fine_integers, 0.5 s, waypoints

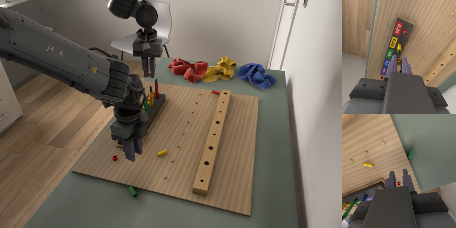R 133 -281 908, 0 0 -100, -25 -97 0, 22. L 60 42 986, -1 0 -100, 98 18 0, 14. Base. Camera 397 -755 1426, -25 77 -59, 95 30 -1
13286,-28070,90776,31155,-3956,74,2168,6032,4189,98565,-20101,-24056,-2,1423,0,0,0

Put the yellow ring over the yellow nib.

15517,-34490,86007,29650,-10383,67,2168,6122,4033,96741,-20132,-24054,-18,0,-1,0,0
